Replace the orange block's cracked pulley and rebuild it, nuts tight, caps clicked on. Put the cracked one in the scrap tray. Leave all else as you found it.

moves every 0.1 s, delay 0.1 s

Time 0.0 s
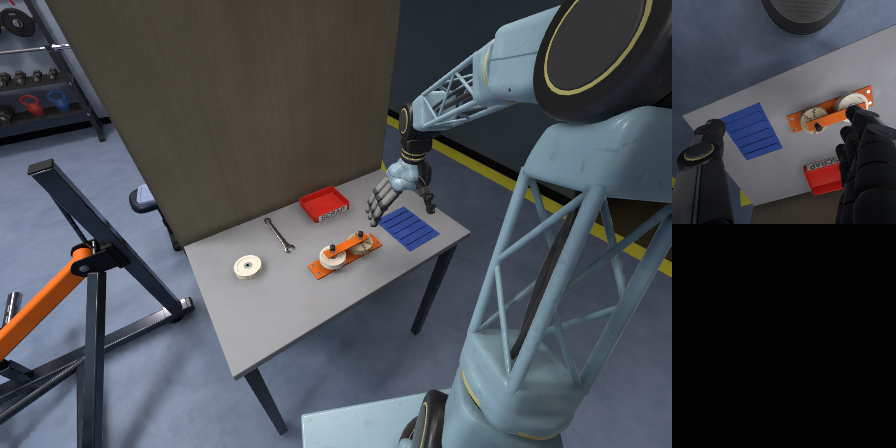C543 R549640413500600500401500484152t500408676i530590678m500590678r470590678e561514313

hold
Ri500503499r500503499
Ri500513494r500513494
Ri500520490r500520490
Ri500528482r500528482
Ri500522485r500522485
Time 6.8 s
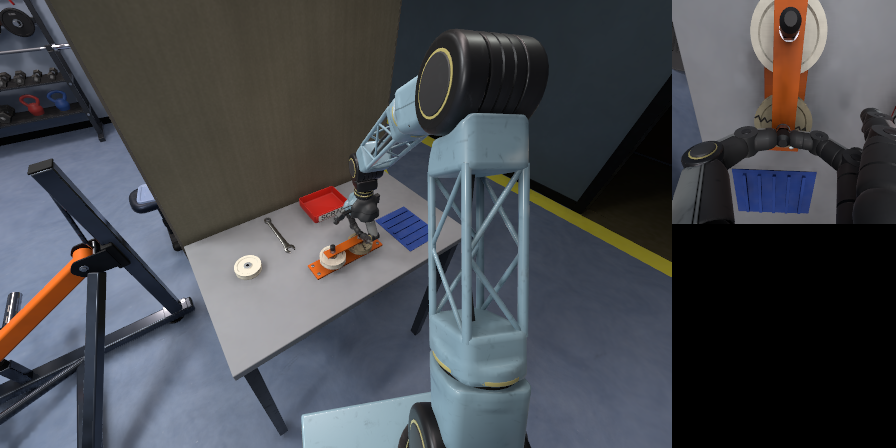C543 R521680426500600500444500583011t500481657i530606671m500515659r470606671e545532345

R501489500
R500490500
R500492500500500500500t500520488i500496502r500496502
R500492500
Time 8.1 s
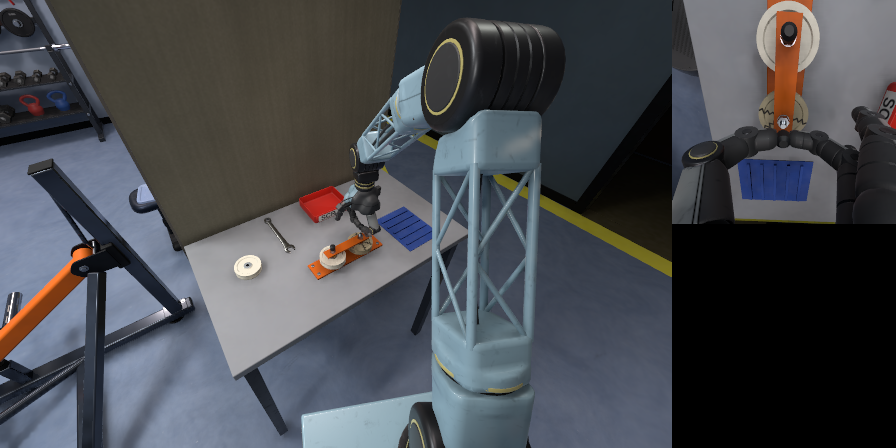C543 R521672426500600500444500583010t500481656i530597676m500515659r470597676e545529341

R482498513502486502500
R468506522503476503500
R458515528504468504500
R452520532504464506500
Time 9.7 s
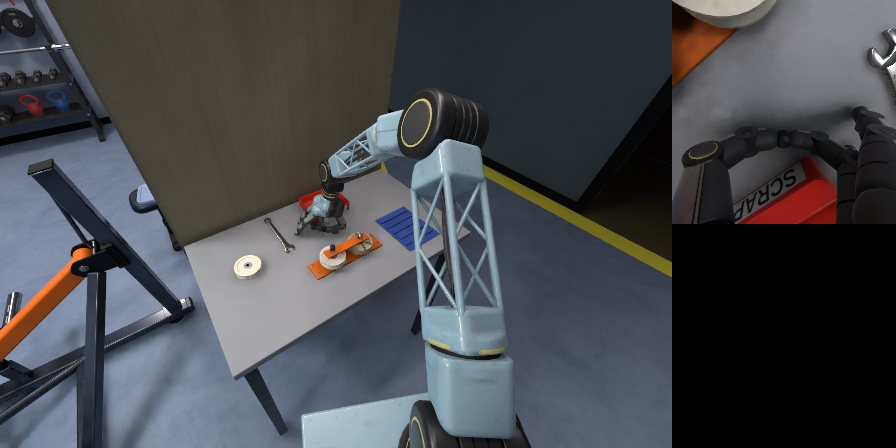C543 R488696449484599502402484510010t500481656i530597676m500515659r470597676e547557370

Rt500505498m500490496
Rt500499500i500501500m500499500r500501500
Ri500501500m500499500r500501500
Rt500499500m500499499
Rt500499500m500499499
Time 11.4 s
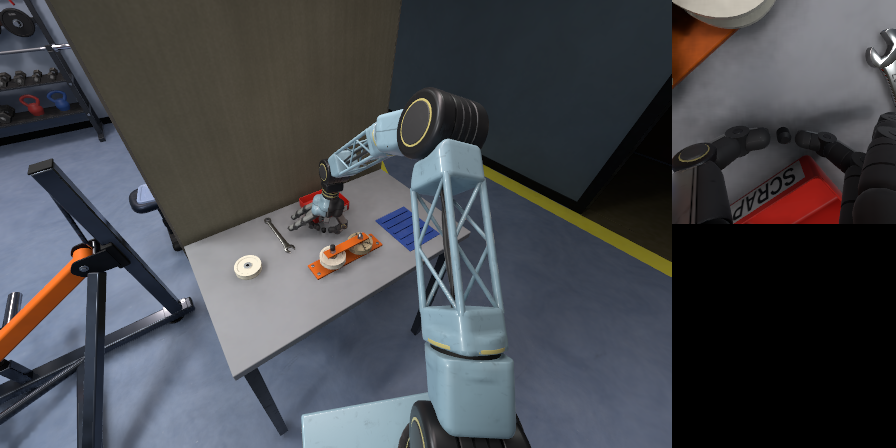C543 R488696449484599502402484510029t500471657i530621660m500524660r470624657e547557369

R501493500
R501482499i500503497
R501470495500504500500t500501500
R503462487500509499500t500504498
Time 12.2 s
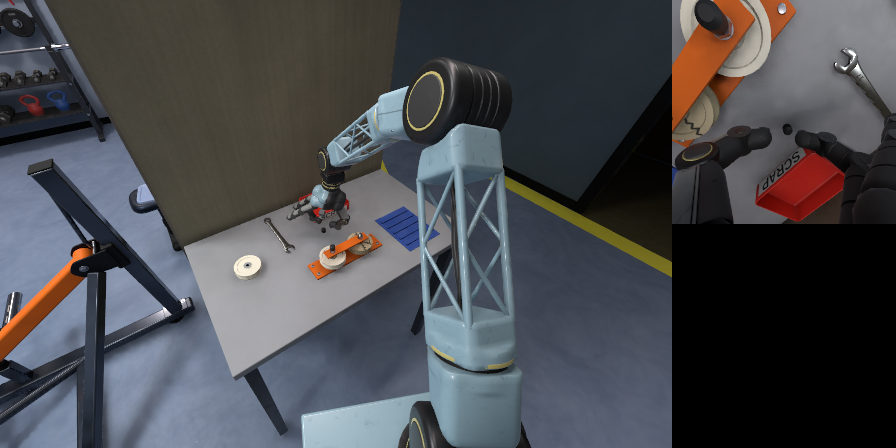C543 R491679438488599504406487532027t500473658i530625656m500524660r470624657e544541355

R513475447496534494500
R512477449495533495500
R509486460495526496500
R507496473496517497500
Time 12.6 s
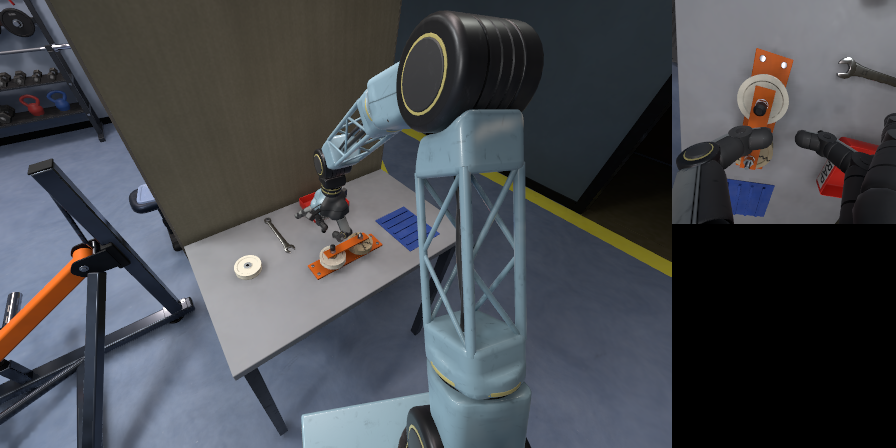C543 R496669417497600503431495572026t500474658i530625656m500524660r470624657e537526336

R504502487497509498500
R501502495
R500500499
hold
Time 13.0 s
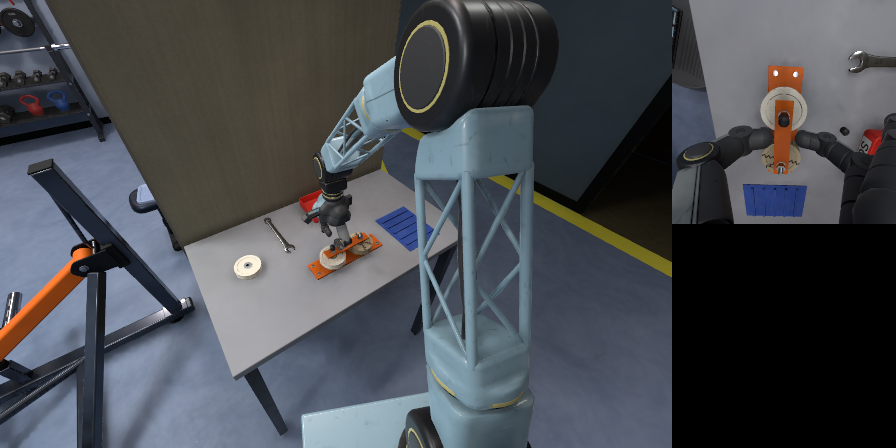C543 R498668410500600500444499583026t500474658i530625656m500524660r470624657e535523331

hold
hold
hold
R499509500
R498517501
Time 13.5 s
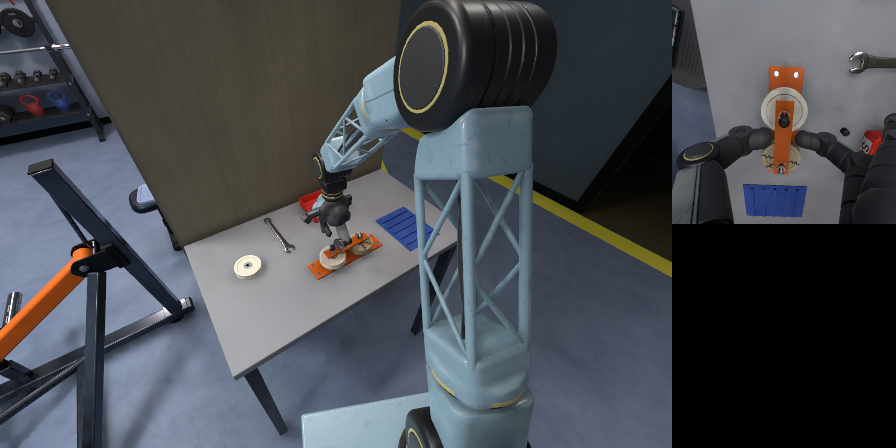C543 R498668410500600500444500583026t500474658i530625656m500524660r470624657e535523331

R499521501
R500518500
R500516499
R500515500
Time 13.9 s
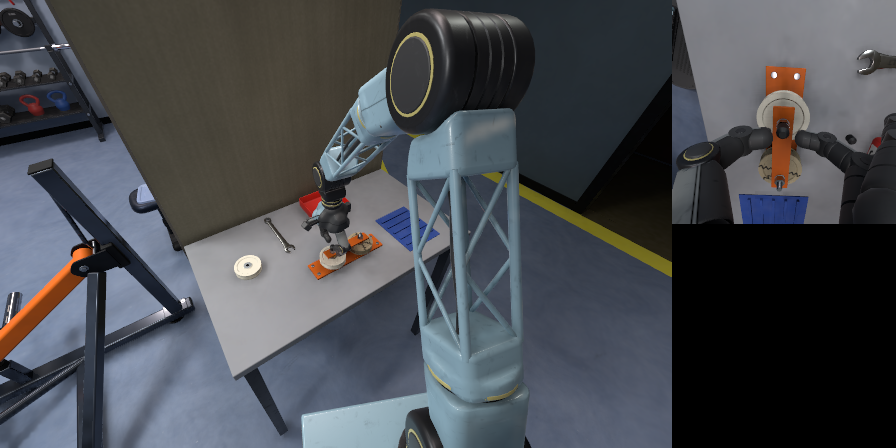C543 R497676410500600500444500583026t500474658i530625656m500524660r470624657e533526336

R500509500
hold
hold
R500500500m500499501
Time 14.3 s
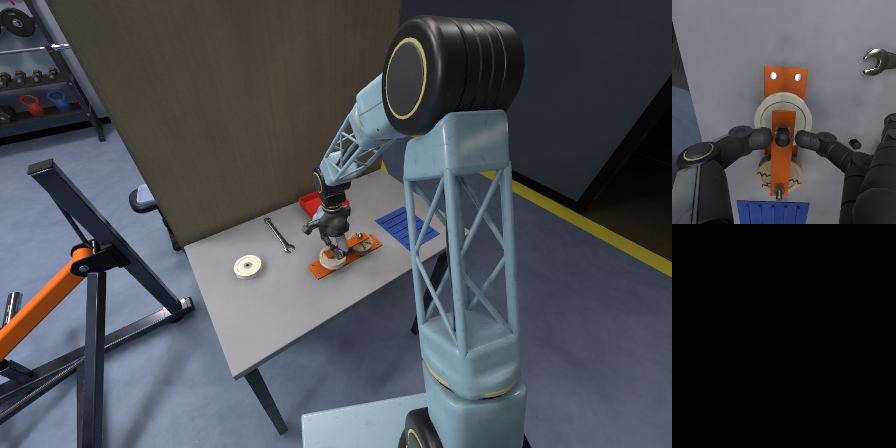C543 R497679410500600500444500583026t500474658i530625656m500524660r470624657e533528338

Rt500504500m500496501
Rm500495500
Rt500504500m500495500
Rt500504500m500495500
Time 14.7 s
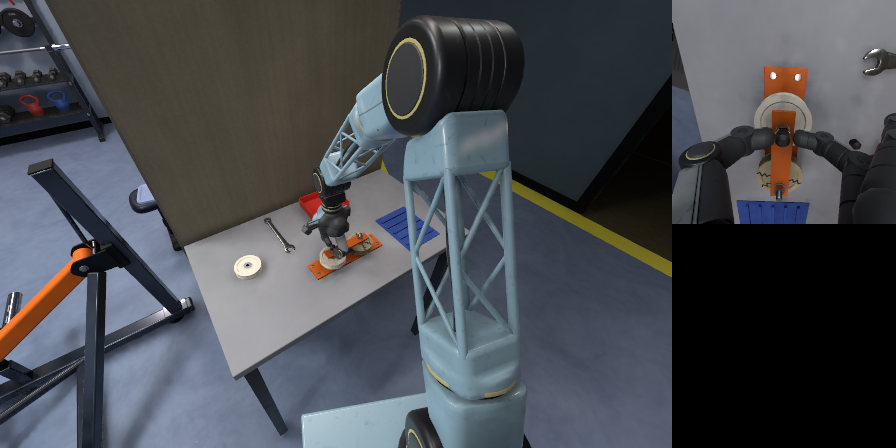C543 R497680410500600500444500583020t500477658i530625656m500520660r470624657e533528338

Rm500495500
Rt500498500m500495500
Rt500503498i500499501m500494497
Rt500512493i500493506m500481488r500494505
Rt500520487m500471478r500493506
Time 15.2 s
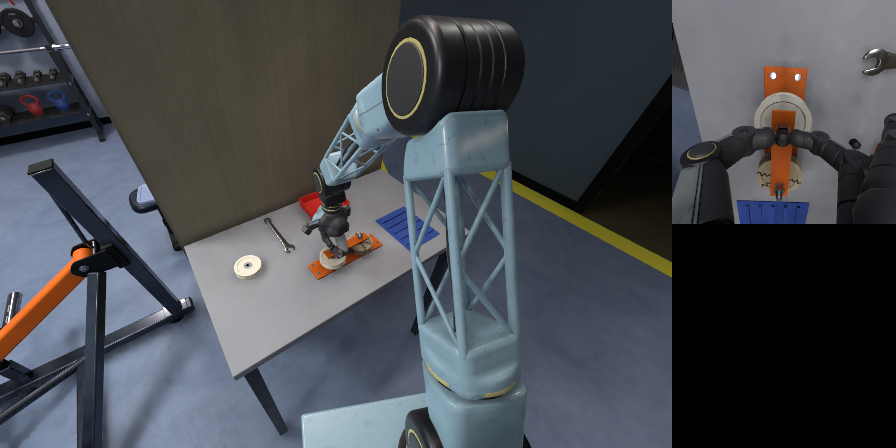C543 R497679410500600500444500583015t500478659i530625656m500516661r470624657e533528338

Rt500521486i500493506m500468476r500493506
Rt500522487i500492506m500468477r500492506
Ri500492506r500492506
Ri500492506r500492506
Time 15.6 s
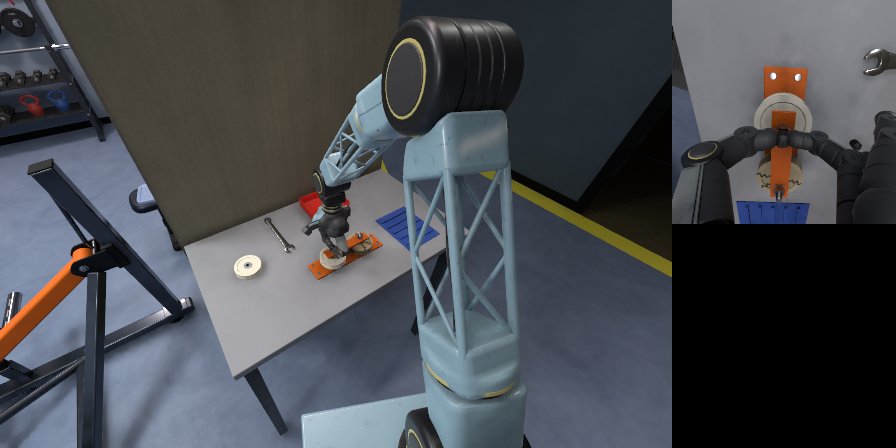C543 R497680410500600500444500583011t500480657i530618662m500514659r470618663e533528338

Ri500492505r500492505
Ri500492505r500492505
Ri500492505r500493504
Ri500492504r500492504
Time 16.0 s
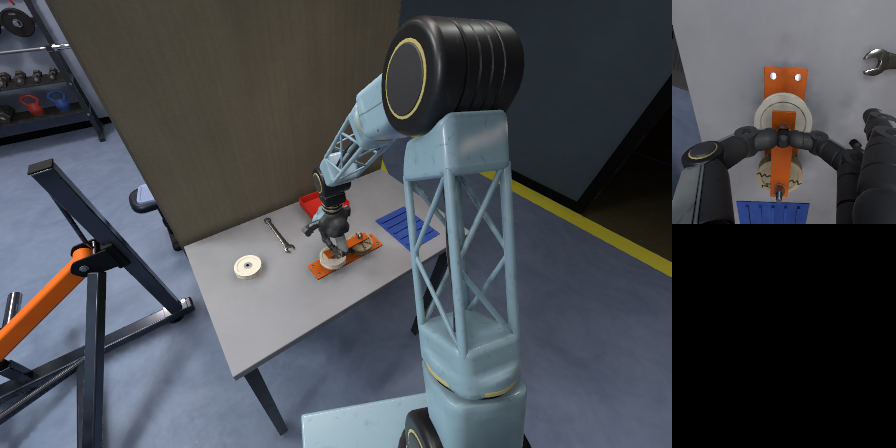C543 R497680410500600500444500583011t500481657i530607670m500515659r470607670e533528338

R500498501
Ri500496502r500494503
Ri500495502r500495502
hold
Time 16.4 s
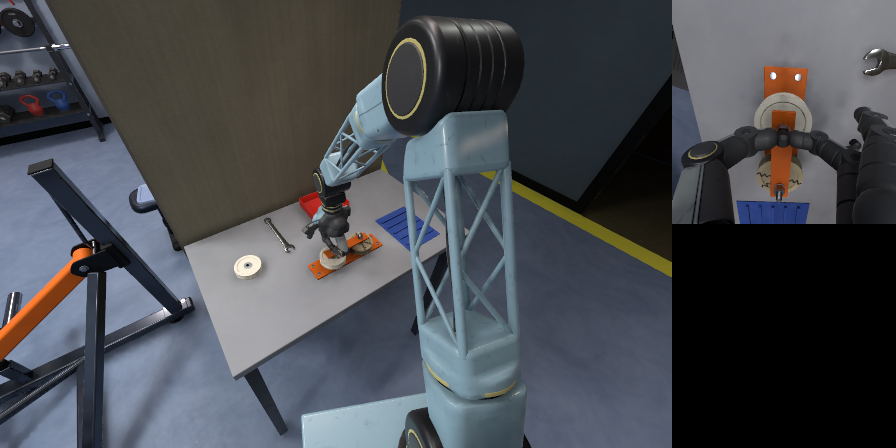C543 R497680410500600500444500583011t500481657i530599674m500514659r470599674e533528338

hold
R500494501
R500491501
R500489500
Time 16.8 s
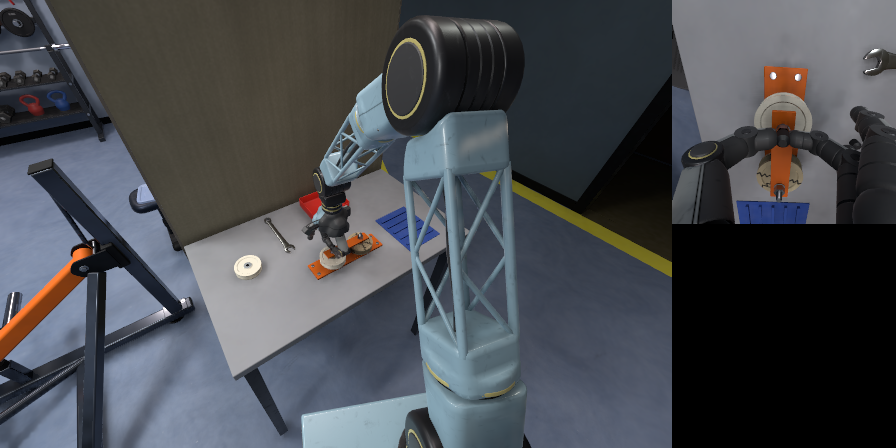C543 R497680410500600500444500583011t500481657i530595676m500514659r470595676e533528338

R501489500
R500492500
R500491500
R500490500
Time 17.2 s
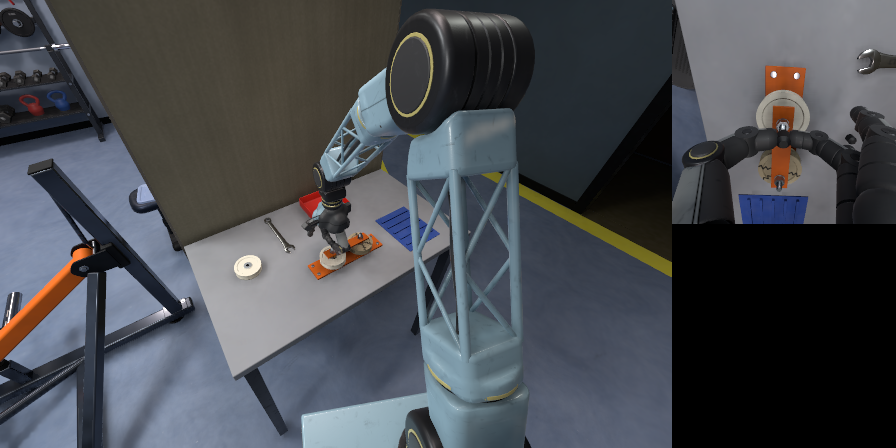C543 R497675410500600500444500583010t500481657i530595676m500515659r470595676e533526335

R500490500
R500494500
hold
hold
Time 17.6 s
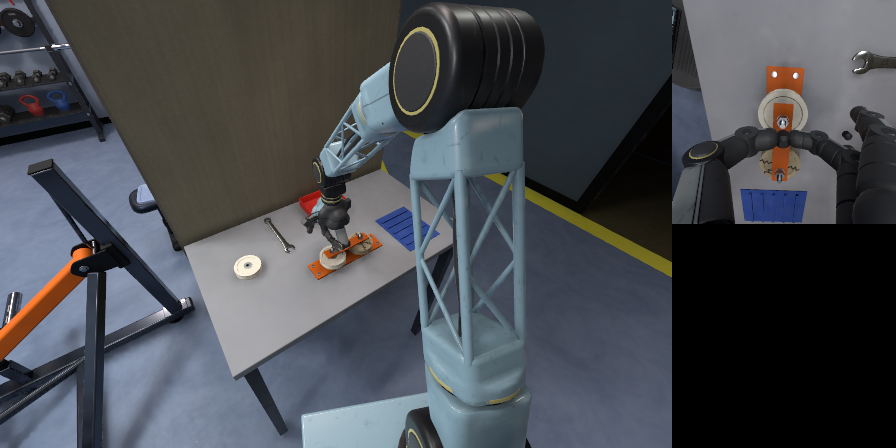C543 R497672410500600500444500583010t500481657i530595676m500515659r470595676e534525333

hold
hold
Rt500520488m500467476r500499500
hold
R500500499
R500501499
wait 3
R493499491501500501500
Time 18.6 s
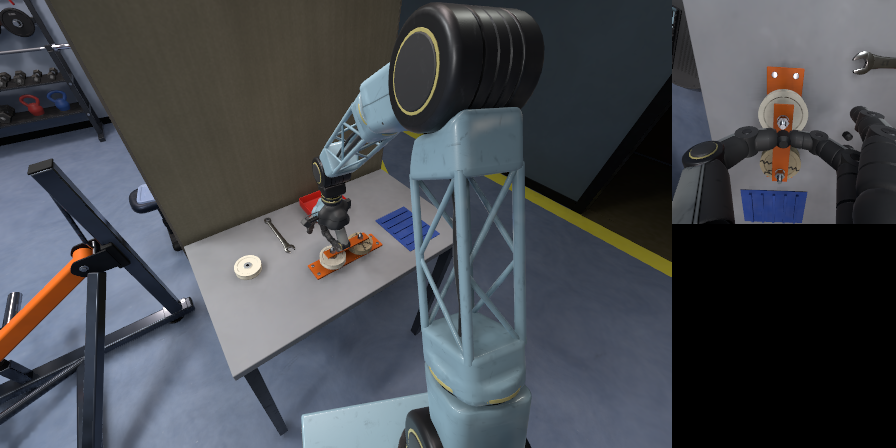C543 R497672410500600500444500583010t500481657i530595676m500514659r470594676e534525333

R484500481502500501500
R473507467504500502500
R465517459505500503500
R461523454505500503500
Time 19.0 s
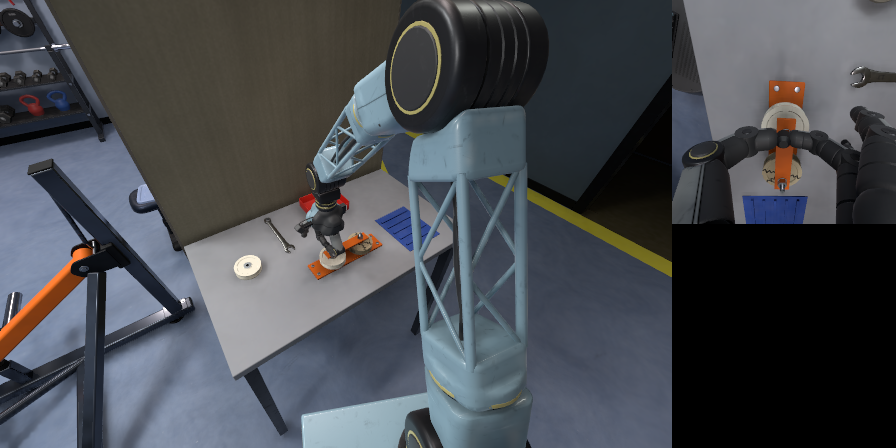C543 R491673403498600503444497583010t500481657i530595676m500515659r470594676e532522329

R460523453505500503500
R461522453505500504500
R464523455504500504500e480501493
R473527466503500503500e480506503
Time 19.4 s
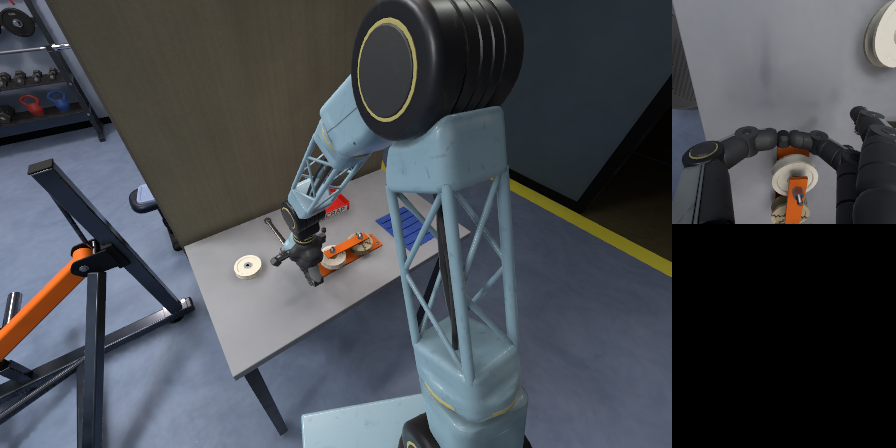C543 R475683384494599510444488582010t500481657i530595676m500515659r470594676e522521323

R483530479e478511509
R493526491e481512511
R498519498e487510510
R501510501e494505507
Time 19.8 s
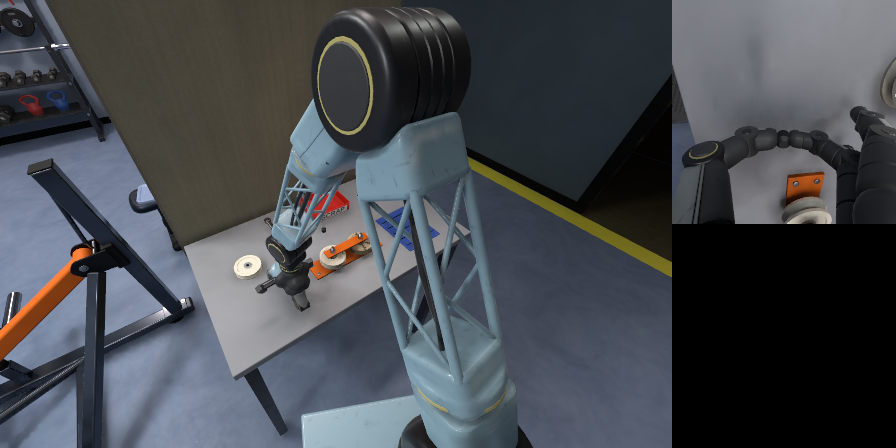C543 R467694374491599513444485582010t500481657i530595676m500515659r470594676e514525325

Re498502503
R500500500501499500500
hold
hold
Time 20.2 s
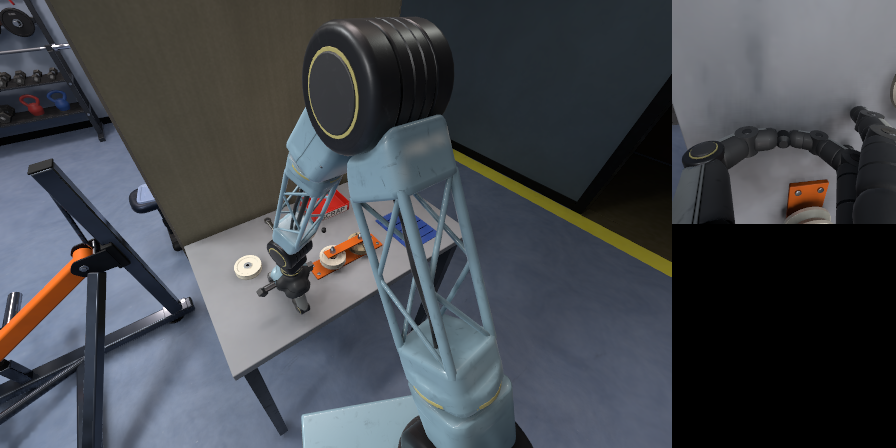C543 R467696374491599513444484581010t500481657i530595676m500515659r470594676e511526327

Rt500515492m500473483
Rt500505497m500490495
Rt500499500m500499500
Rm500499500
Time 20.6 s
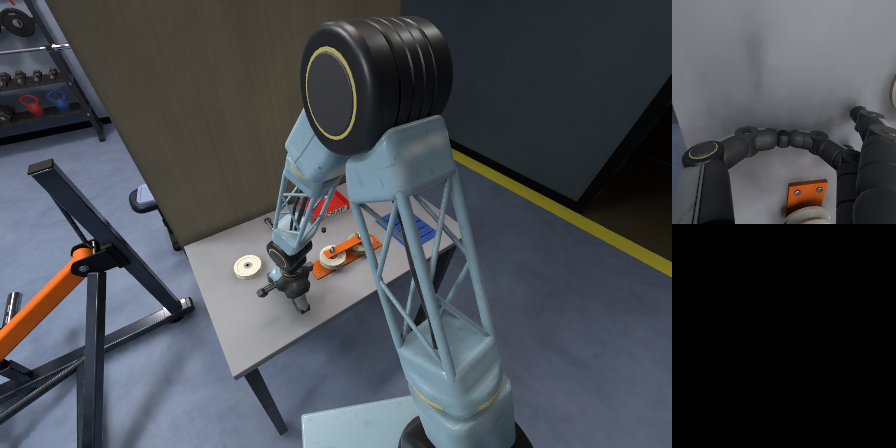C543 R467696374491599513444484581011t500481657i530595676m500515660r470594676e511526326

Rm500500499
Rt500500499
Rt500497500i500504498m500502499r500504498
Rt500493500i500512494m500507499r500512494
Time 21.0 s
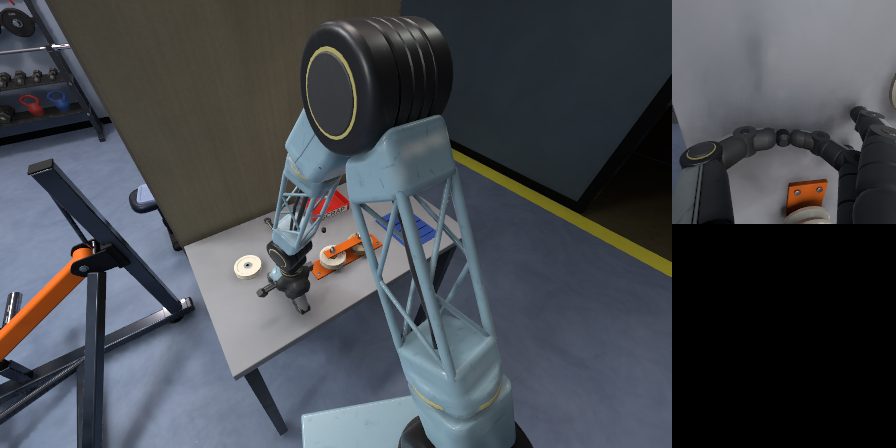C543 R467696374491599513444484581015t500479657i530595676m500517660r470594676e511526326

Rt500492501i500520489m500508499r500516491
Rt500492501i500520488m500506500r500521488
Rt500494501i500516489m500502500r500515491
Ri500511491r500511492
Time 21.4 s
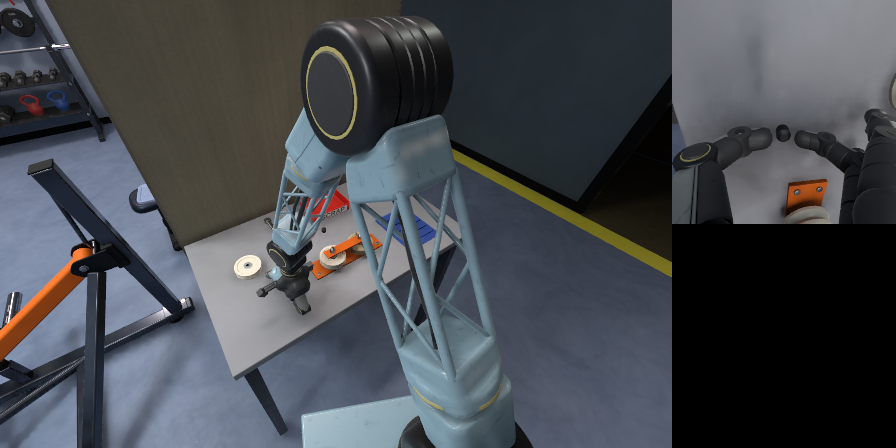C543 R467696374491599513444484581028t500473657i530613667m500524659r470610668e511526326

Rr500508494
Rt500498502
Ri500505496
Rt500499502r500502499
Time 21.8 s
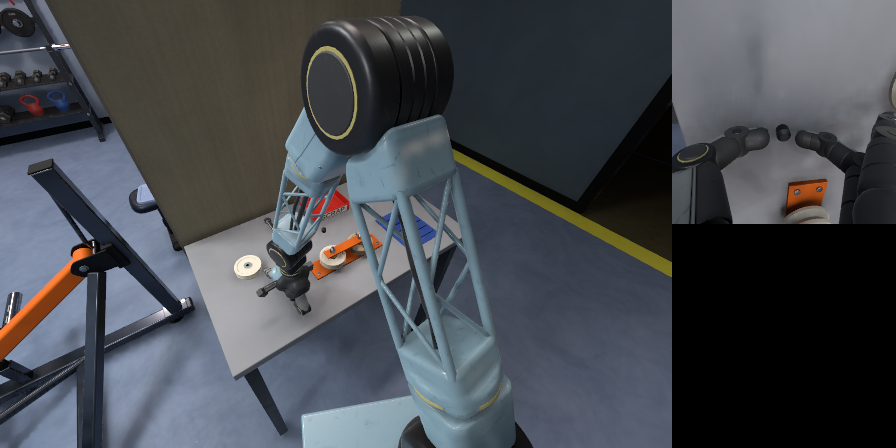C543 R467696374491599513444484581030t500470657i530621661m500524659r470623658e511526326

Ri500504496m500500501
R500499500t500500502i500501499
R500491500
R499482501500502500500t500502501
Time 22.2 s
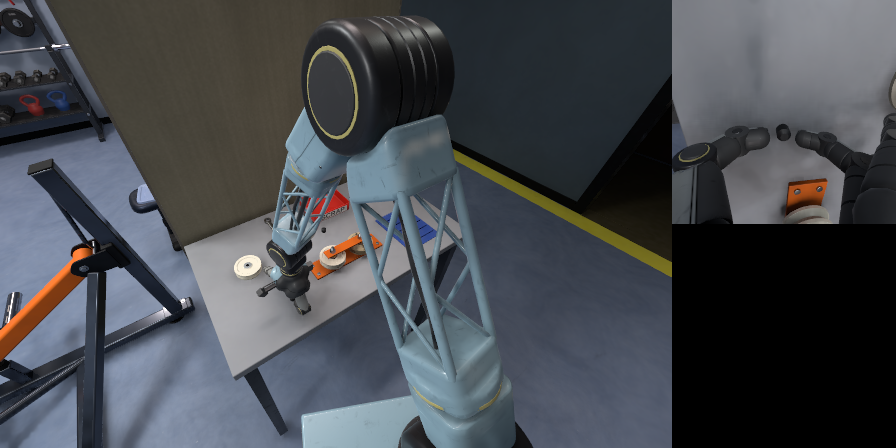C543 R467696374491599513444484581030t500470658i530625657m500524660r470624658e511526326

R496476511499507500500t500503500
R491476525499514500500t500503499
R486486543498524499500
R482495553497531499500t500501499e479518521
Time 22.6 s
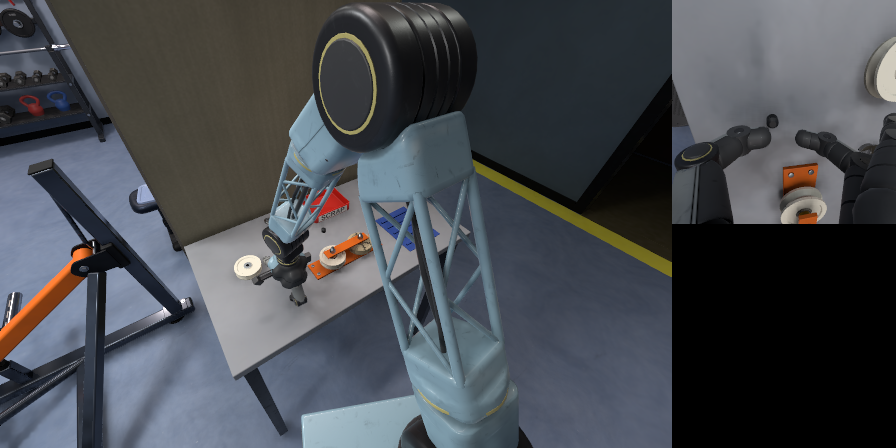C543 R465688379492599513452485586028t500472659i530625657m500524660r470624658e514523323

R479501559496535499500e474525528
R480501561497535499500e473528528
R480500560497535500500e472531527
R480501560497535500500e474533527
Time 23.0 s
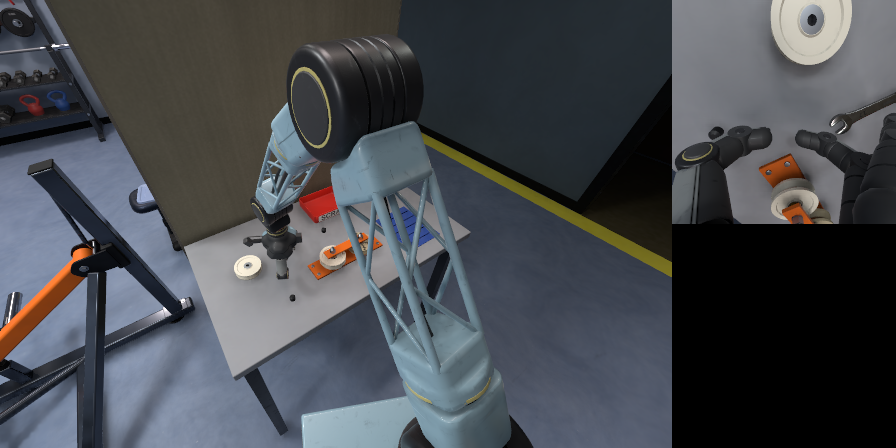C543 R457687401500600509497491600027t500473658i530625657m500524660r470624658e505532333

R481501560498535501500
R481501560498534501500
R481500560498534502500
R481501559498534502500
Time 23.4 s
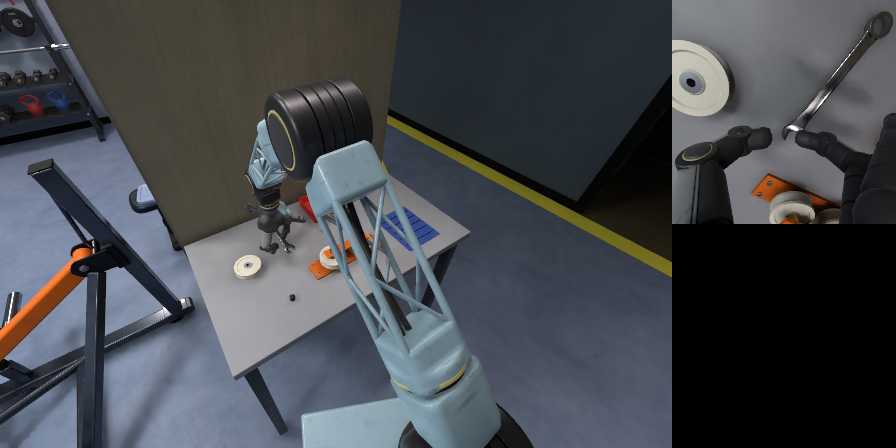C543 R449686426502600504546496589027t500473658i530625657m500524660r470624658e495547345

R483501551499530502500
R487501540500523502500
R493500523501513502500
R498500509
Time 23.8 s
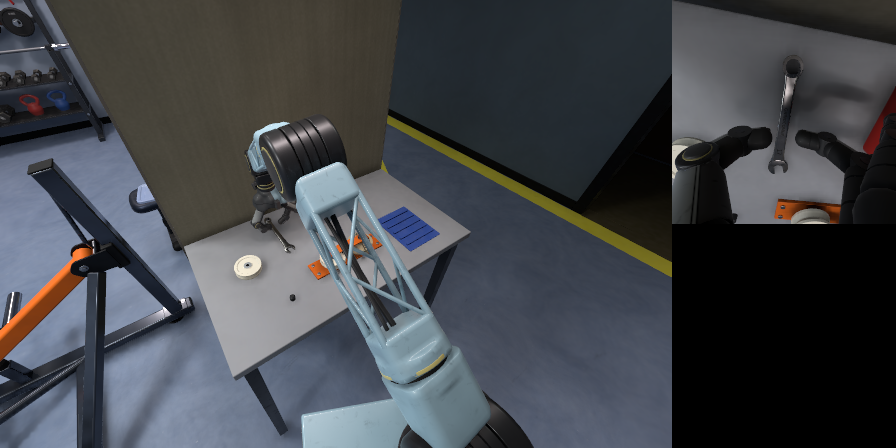C543 R443687445501600499576499565027t500473658i530625657m500524660r470624658e488564355

R500499501
hold
R500500500500500500500
hold
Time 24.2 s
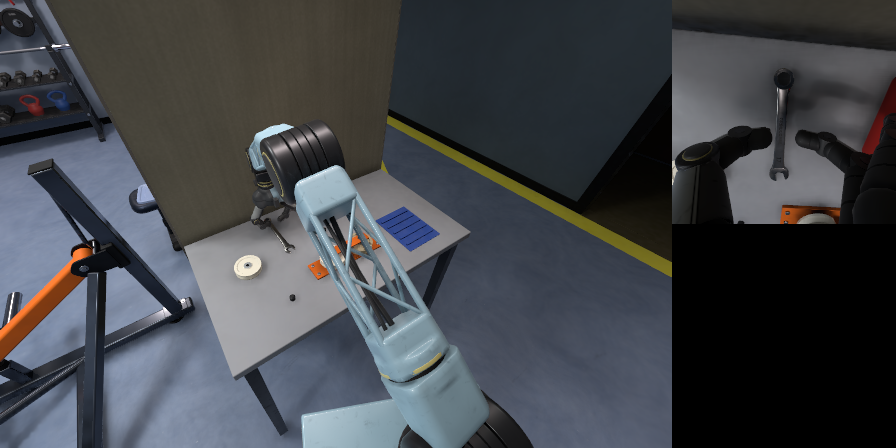C543 R441687449500600500581500559027t500473658i530625657m500524660r470624658e488566357

hold
R504505494
R507511489
R509516486
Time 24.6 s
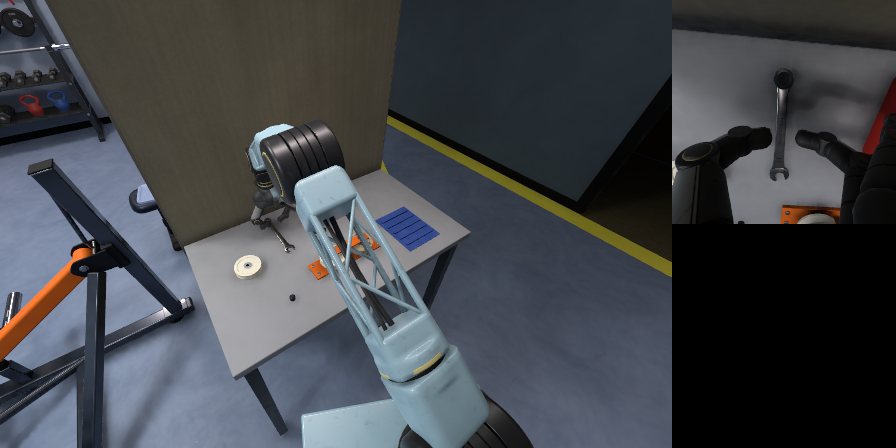C543 R442688448500600500581500559027t500473658i530625657m500524660r470624658e488566356

R508517486
R506517490
R503514495
R501509499
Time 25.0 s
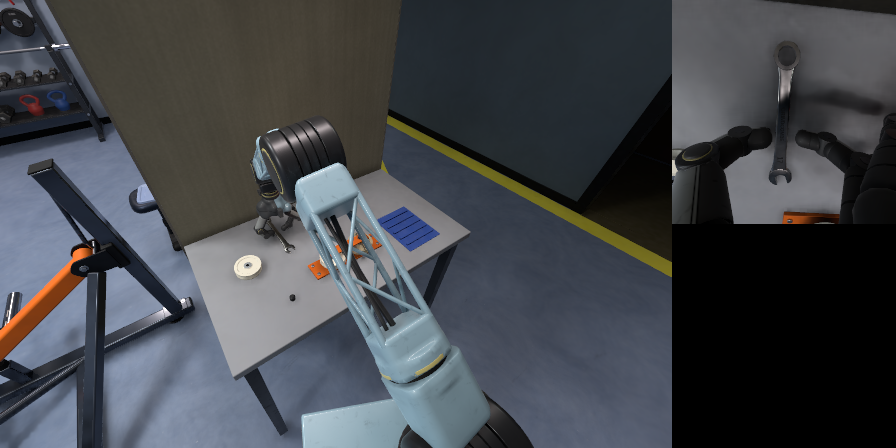C543 R445694443500600500581500559027t500473658i530625657m500524660r470624658e488564355

hold
hold
Rt500501500m500498500
Rt500505500m500495500
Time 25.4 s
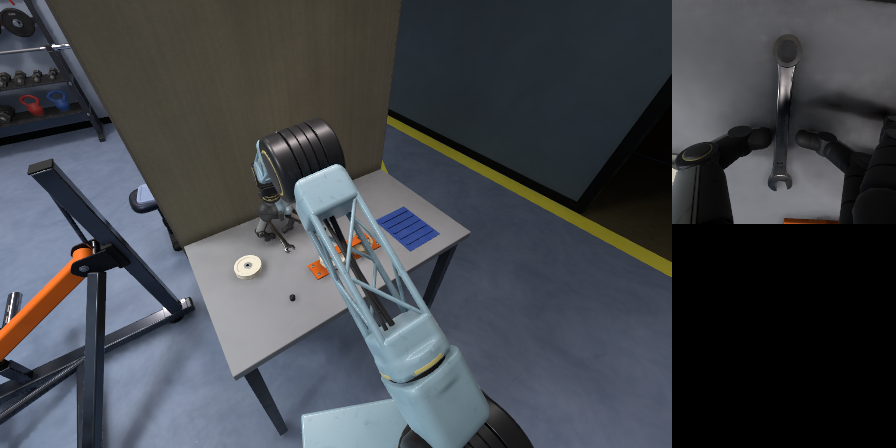C543 R445697443500600500581500559027t500473658i530625657m500524660r470624658e488565356

Rm500495500
Rm500495500
R500500500t500503500m500495500
Rt500503500m500495500
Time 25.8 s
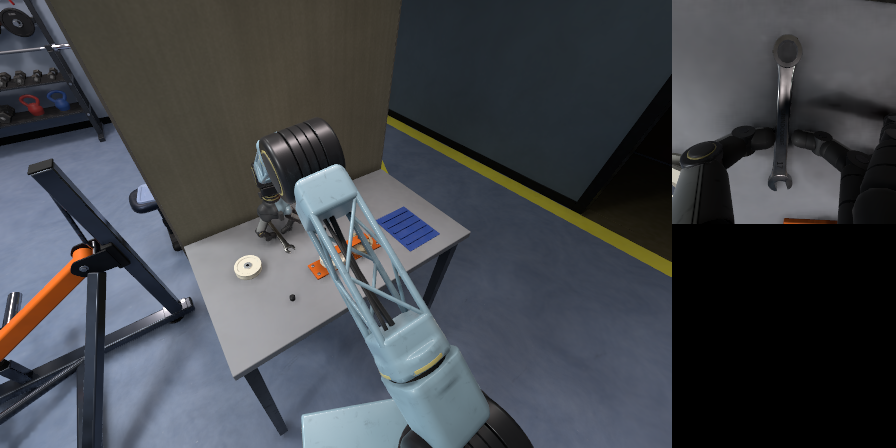C543 R445697443500600500581500559018t500478658i530625657m500519660r470624658e488565356

Rt500503500m500495500
Rt500499500m500495500
Rt500500499m500499499
Rt500502498i500496503m500496497r500499501
Ri500493506m500496497r500495505
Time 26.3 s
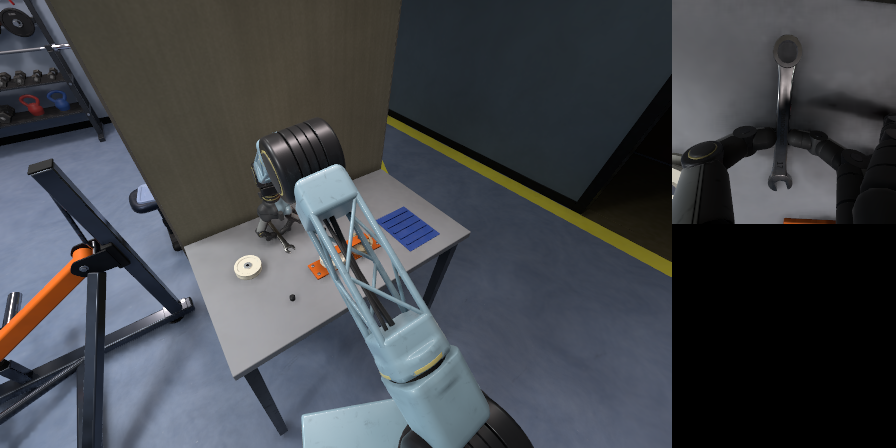C543 R445697443500600500581500559012t500478658i530625657m500514661r470624658e488565356

Rt500504499i500493506m500495498r500492507
Ri500492506m500496499r500491507
Ri500492506r500492506
Rt500503499i500492506
